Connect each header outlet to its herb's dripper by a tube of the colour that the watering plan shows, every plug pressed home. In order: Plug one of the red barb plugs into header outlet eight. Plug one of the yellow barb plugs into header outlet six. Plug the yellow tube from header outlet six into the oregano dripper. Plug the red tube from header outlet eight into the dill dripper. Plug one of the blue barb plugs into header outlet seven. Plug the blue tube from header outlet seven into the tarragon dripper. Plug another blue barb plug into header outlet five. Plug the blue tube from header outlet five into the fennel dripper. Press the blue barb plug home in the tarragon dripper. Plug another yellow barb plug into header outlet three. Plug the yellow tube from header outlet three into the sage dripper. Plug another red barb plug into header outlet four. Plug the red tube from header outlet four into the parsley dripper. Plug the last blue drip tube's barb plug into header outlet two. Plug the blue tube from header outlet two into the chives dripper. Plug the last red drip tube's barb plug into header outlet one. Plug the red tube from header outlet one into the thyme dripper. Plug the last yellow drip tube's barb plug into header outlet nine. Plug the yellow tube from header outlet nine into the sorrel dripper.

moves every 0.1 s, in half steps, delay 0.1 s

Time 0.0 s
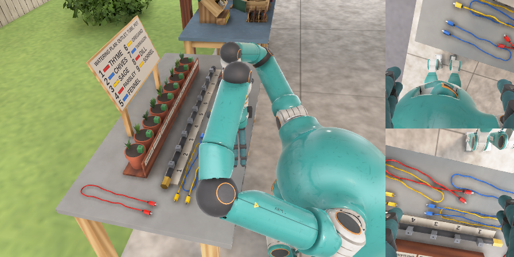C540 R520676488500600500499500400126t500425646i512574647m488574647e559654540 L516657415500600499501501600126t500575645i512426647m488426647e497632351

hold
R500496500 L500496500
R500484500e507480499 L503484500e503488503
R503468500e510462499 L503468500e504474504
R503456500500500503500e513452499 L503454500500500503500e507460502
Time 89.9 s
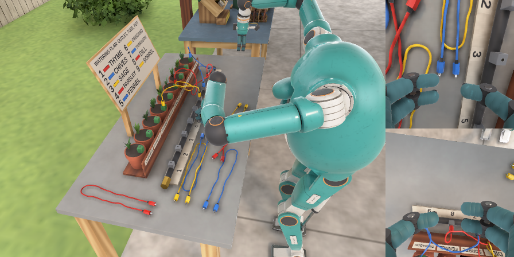C540 R548677613497600501481501402026t500478629i512521630m488521631e622629626 L497713506480598505405479523025t500522629i512479630m488479630e504654429

R506498497
R501500499499502499500
R500502500
hold
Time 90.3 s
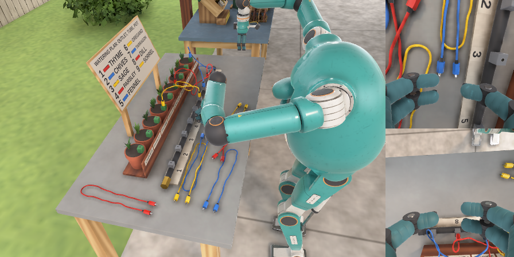C540 R549676612502600499473499404026t500478629i512521630m488521631e621629626 L497712506480598505405479523025t500522629i512479630m488479630e504654429

hold
L500524497500504500500
L503548494500508500500
L504564493500510500500
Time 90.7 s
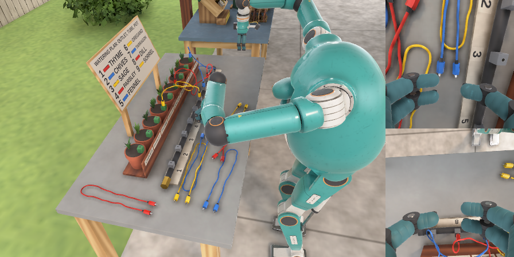C540 R549676612502600499473499404026t500478629i512521630m488521631e621630626 L497716505480598505406479525025t500522629i512479630m488479630e504657428

L502570493501508501500
L500562497501506501500
L500546500
L500528500
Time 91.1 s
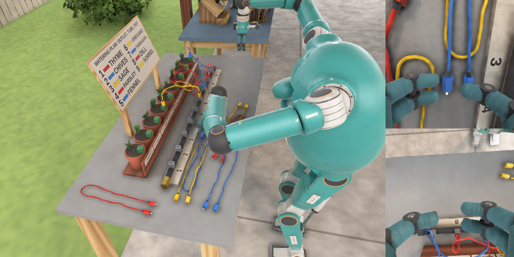C540 R549676612502600499473499404026t500478629i512521630m488521631e621630626 L498729504480598507407479530025t500522629i512479630m488479630e506664427

L501516499
hold
Li500499501m500499501
hold
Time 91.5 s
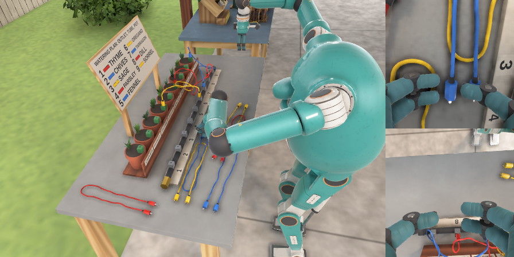C540 R549676612502600499473499404026t500478629i512521630m488521631e621630626 L498732504480598507407479531024t500522629i512480630m488480629e506665427

hold
Lt500495500i500504501m500504501
hold
L497504500i500504501
Lt500497501i500504501m500504501
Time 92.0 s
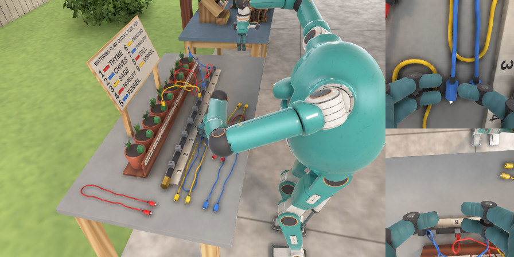C540 R549676612502600499473499404026t500478629i512521630m488521631e621630626 L498732504480598507407479531017t500517629i512484630m488483630e506665427

Li500504501m500504501
Lt500497500i500504500m500504501
Lt500496499i500505500m500504500
Lt500496499i500505500m500504500
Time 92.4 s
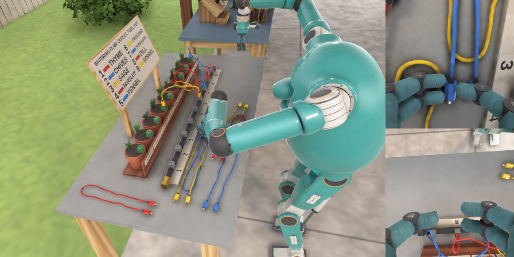C540 R549676612502600499473499404026t500478629i512521630m488521631e621630626 L498732504480598507407479531009t500514630i512488630m488488630e506665427

Lt500501500m500500501
Li500505500
Li500505500
Li500505500
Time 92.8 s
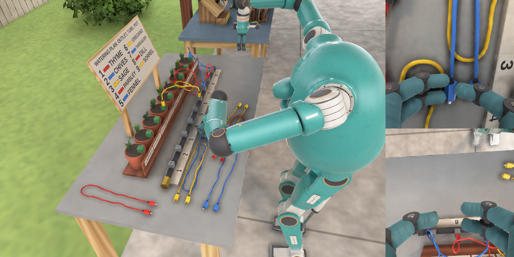C540 R549676612502600499473499404026t500478629i512521630m488521631e621630626 L498732504480598507407479531008t500515630i512492631m488488630e506665427

Lt500495498i500502498m500503499
Lt500487493i500508495m500508496
Lt500481488i500513491m500513493
Lt500480486i500515490m500515491
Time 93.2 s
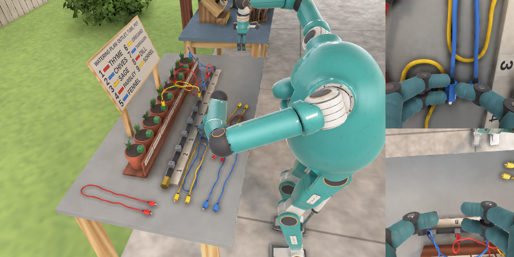C540 R549676612502600499473499404026t500478629i512521630m488521631e621630626 L498732504480598507407479531007t500515630i512492631m488489630e506665427

hold
Li500516490
Lt500480485
hold
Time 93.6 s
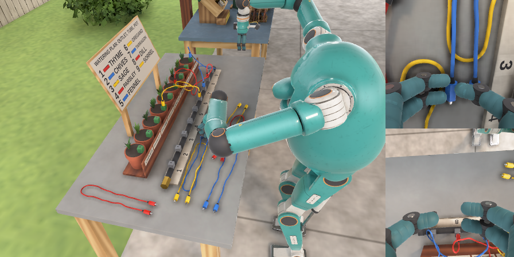C540 R549676612502600499473499404026t500478629i512521630m488521631e621630626 L498732504480598507407479531007t500515631i512492631m488489630e506665427

hold
L500484503499502501500
L500464508498506507500
L498444524495518521500t500482488i500514492m500513494
L496436540491528534500t500484490i500512493m500511495
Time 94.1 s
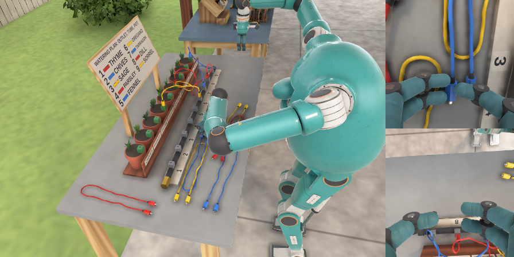C540 R549676612502600499473499404026t500478629i512521630m488521631e621630626 L497727506476597507409475534007t500514631i512492631m488489630e505661429

L497436555485538548500
L494442566476544559500
L494450575469546563500t500484488i500513491m500512492
L494460578465544564500t500485489i500513492m500512493
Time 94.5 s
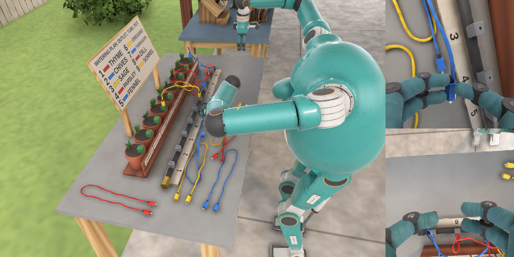C540 R549676612502600499473499404026t500478629i512521630m488521631e621630626 L495713518443582506439453563006t500514631i512492632m488489631e505651448

L495468579459540567500t500484488i500513491e539440634
L494474580453534567500e564418654
L490476579452528565500t500482487i500515490m500514492e587434652
L487482576449522562500t500481486i500516489m500515491e588490621
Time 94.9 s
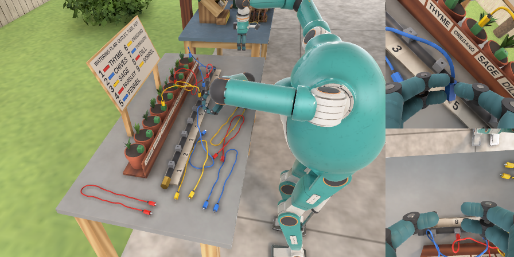C540 R549676612502600499473500404026t500478629i512521630m488521631e621630626 L492706536412547506485459590006t500514631i512492632m488489631e518637480

L480494563452514557500t500480485i500517489m500516490
L472510549458508549500
L465528533467504537500i500517488
L464540518477502525500
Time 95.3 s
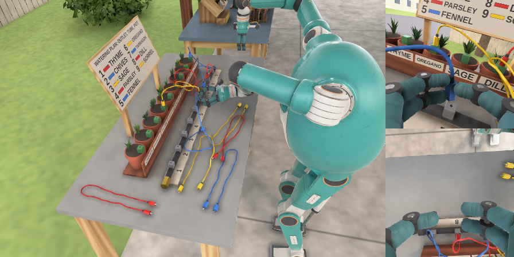C540 R549676612502600499473499404026t500478629i512521630m488521631e621630626 L487704549401510506505491599006t500514631i512492632m488489631e533648495

L472538505487502512500
L482528498494500506500
L492516497t500481486i500516489m500515491
L499510499t500485489i500513492m500512493
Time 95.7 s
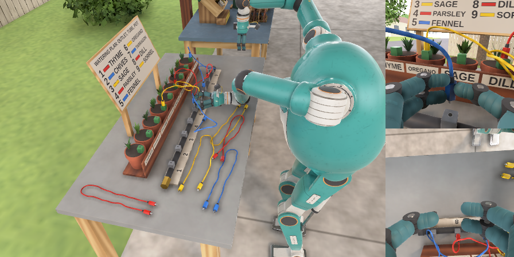C540 R549676612502600499473499404026t500478629i512521630m488521631e621630626 L482710551400500506506500600006t500514631i512492632m488489631e536656496

L499504499
hold
hold
hold
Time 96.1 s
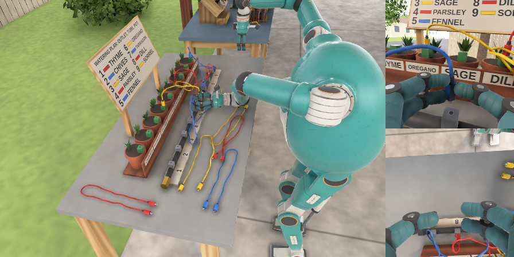C540 R549676612502600499473499404026t500478629i512521630m488521631e621630626 L481711551400500506506500600006t500514631i512492632m488489631e536656496

hold
L503504500
L506506503
L507508502
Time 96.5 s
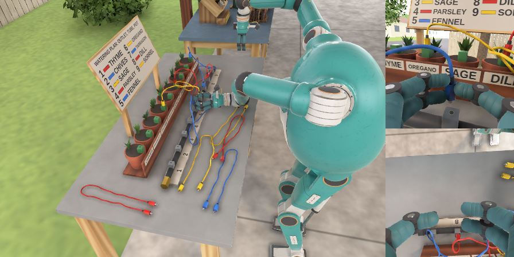C540 R549676612502600499473499404026t500478629i512521630m488521631e621630626 L482711551400501506506500600006t500514631i512492632m488489631e537657496

L507510502
L503512500
L500514500
L500518500
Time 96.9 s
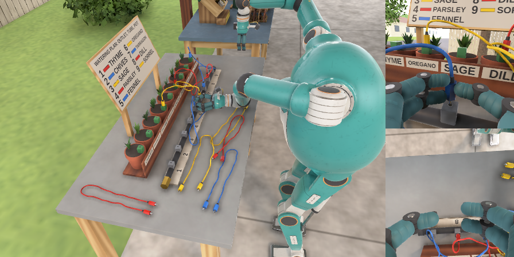C540 R549676612502600499473499404026t500478629i512521630m488521631e621630626 L483713551400500506506500600006t500514631i512492632m488489631e538659496

L501522501
L503526500t500488492i500504497
L501530499i500502499m500516490
L499526499t500488492i500503498m500518488
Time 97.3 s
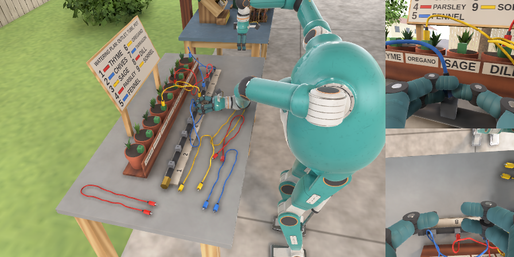C540 R549676612502600499473499404026t500478629i512521630m488521631e621630626 L483717551400499506506500600000t500511629i512502626m488487633e540663496

Lt500485489i500505497m500517489
L499512499t500483488i500506496m500519488
L500504497t500484488
L500502497t500483488i500507496m500520488
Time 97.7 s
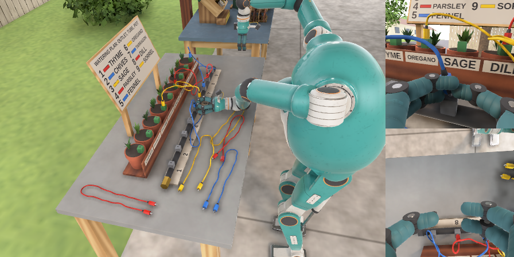C540 R549677612502600499473499404026t500478629i512521630m488521631e621630626 L483717551400500506506500600000t500510629i512502626m488486633e540663496

Lt500483488m500521486
hold
Lt500486491m500524483
hold
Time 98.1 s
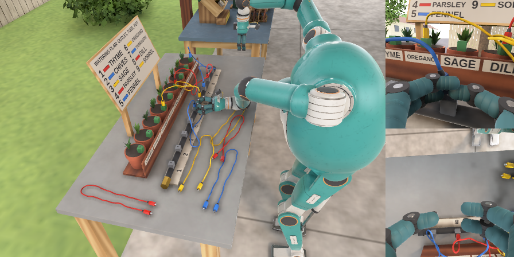C540 R549676612502600499473499404026t500478629i512521630m488521631e621630626 L483717551400500506506500600000t500507626i512503625m488485635e539662496

Lt500487493
hold
hold
Lt500488494m500524481
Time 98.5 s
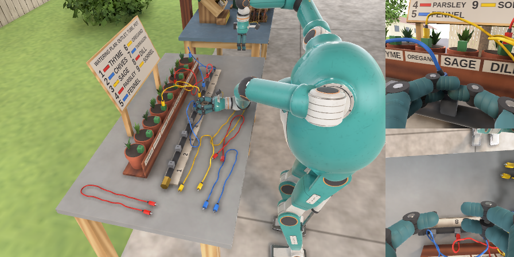C540 R549676612502600499473499404026t500478629i512521630m488521631e621630626 L483717551400500506506500600000t500507626i512503625m488486636e539662496

hold
Lt500493497i500504498m500515490
Lt500499500i500501500m500501499
Lt500501500i500499500m500498500
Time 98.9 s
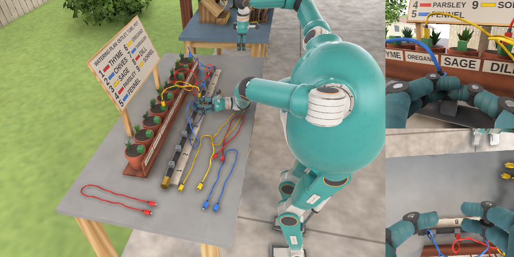C540 R549676612502600499473499404026t500478629i512521630m488521631e621630626 L483717551400500506506500600000t500507626i512503625m488486636e539662496

Lt500503500i500497500m500497500
Lt500504500i500496500m500496500
Lt500507501i500489501m500494498
Lt500513503i500483503m500493497
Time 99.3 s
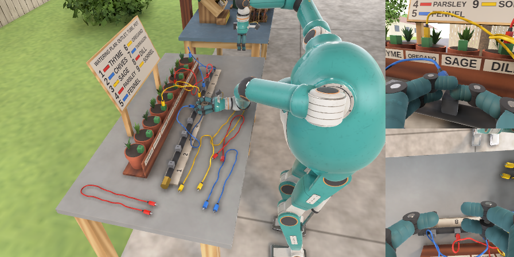C540 R549676612502600499473499404026t500478629i512521630m488521631e621630626 L483717551400501506506500600002t500510627i512499626m488482636e539662496

Lt500510503i500483504m500496497
L500500500i500488503m500499497
Li500493502
Lt500501500
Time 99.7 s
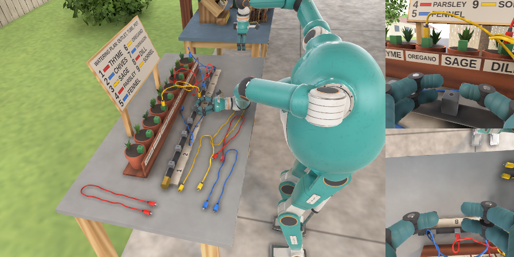C540 R549676612502600499473499404026t500478629i512521630m488521631e621630626 L483717551400500506506500600024t500521630i512482630m488478632e539662496

Li500498501
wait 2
L501500501
L504500502
L507500502
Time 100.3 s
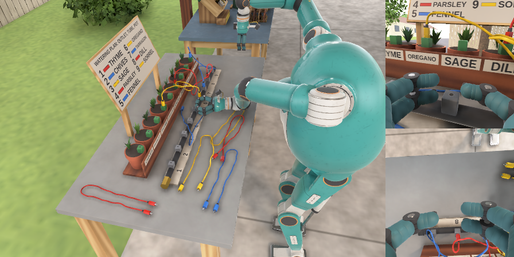C540 R549676612502600499473499404026t500478629i512521630m488521631e621630626 L483717551400500506506500600026t500522629i512480631m488479631e539662496

L510498502
L511496500
L510496499
L507494499
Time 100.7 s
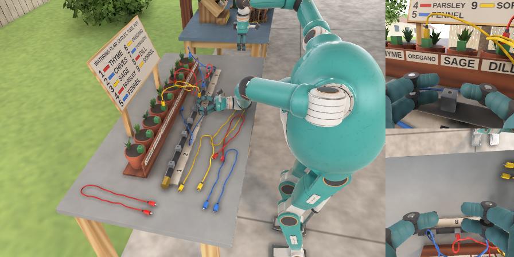C540 R549676612502600499473499404026t500478629i512521630m488521631e621630626 L485716551400501506506500600026t500522629i512480631m488479631e540661497

L506492500
L504492499
hold
L500500500
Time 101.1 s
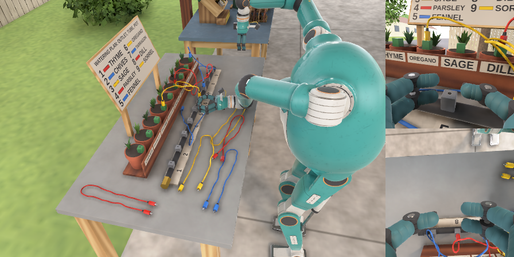C540 R549676612502600499473499404026t500478629i512521630m488521631e621630626 L486715551400500506506500600026t500522629i512480631m488479631e539660497

hold
hold
L500482492512500483500
L500458483526500467500
L496436476538496453500
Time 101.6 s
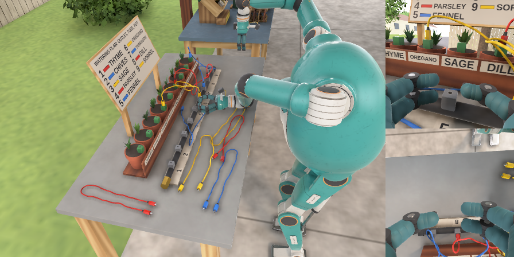C540 R549676612502600499473499404026t500478629i512521630m488521631e621630626 L486712550401508506506493600026t500522629i512480631m488479631e533651494

L499432470545492443500
L498432463547486439500
L498440455547482436500
L498458446545478437500
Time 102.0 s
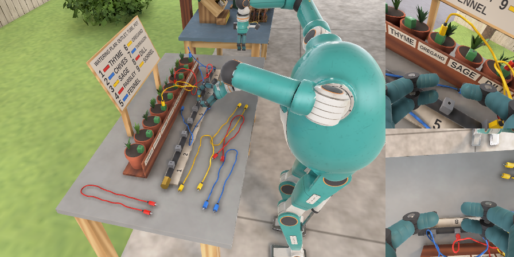C540 R549676612502600499473499404026t500478629i512521630m488521631e621630626 L487700543412547508488462592026t500522629i512480631m488479631e516631475

L499478438540474437500
L497498433535470436500
L495512433533466436500
L494530442528462437500
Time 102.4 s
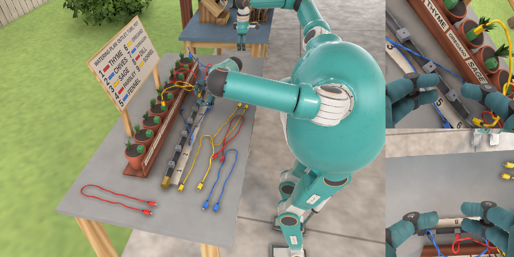C540 R549676612502600499473499404026t500478629i512521630m488521631e621630626 L487697529440579511450452572026t500522629i512479631m488479631e506631450

L494542450523462440500
L497538465515470452500
L498526477508480468500
L499514490503490483500
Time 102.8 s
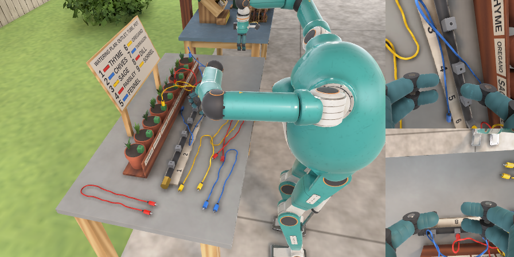C540 R549676612502600499473499404026t500478629i512521630m488521631e621630626 L487705520472595513418470549026t500522629i512479631m488479631e503639438

hold
hold
hold
B500499500
B500495500
